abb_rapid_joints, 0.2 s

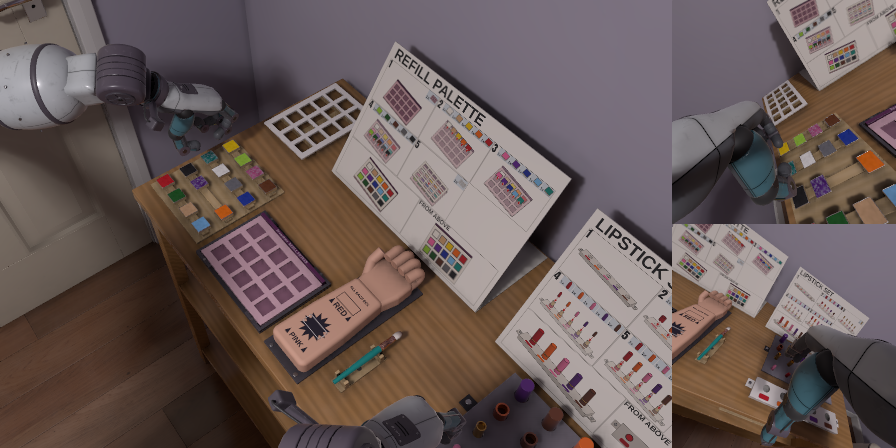R joints 90 63 -27 132 -115 101 -130, 626 -299 182, 0 0 -100, 100 0 0, 119, tips 21 -14 152, 30 130 154, 6 130 155. L joints 88 77 -42 118 63 -74 42, 704 428 83, 0 0 -100, -100 -8 0, 17, tips 24 -32 133, 26 -84 135, 8 -54 93. Torso joints 269. Camera 402 -493 1083, 33 49 -81, 83 -55 0
T_ROB_R: MoveAbsJ [90.1,63.1,-26.9,131.9,-114.9,100.9,-130.4], vmax, fine, tool0;
T_ROB_R: g_MoveTo 119.0;
T_ROB_R: Set_thumb [21.3,-13.5,151.9];
T_ROB_R: Set_index [30.0,129.5,153.6];
T_ROB_R: Set_middle [5.7,130.2,154.5];
T_ROB_L: MoveAbsJ [87.9,76.7,-42.4,117.6,62.8,-74.4,42.2], vmax, fine, tool0;
T_ROB_L: g_MoveTo 16.5;
T_ROB_L: Set_thumb [24.3,-32.2,133.3];
T_ROB_L: Set_index [25.7,-84.0,135.0];
T_ROB_L: Set_middle [8.2,-54.2,93.2];
Set_torso [268.7];

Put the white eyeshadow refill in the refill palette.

T_ROB_R: MoveAbsJ [90.0,63.2,-26.9,132.0,-114.9,100.8,-130.4], vmax, fine, tool0;
T_ROB_L: MoveAbsJ [86.6,75.0,-45.3,118.5,58.7,-72.7,45.4], vmax, fine, tool0;
T_ROB_L: g_MoveTo 17.1;
T_ROB_L: Set_thumb [24.2,-31.8,133.4];
T_ROB_L: Set_index [25.7,-83.9,135.1];
T_ROB_L: Set_middle [8.2,-54.2,93.4];
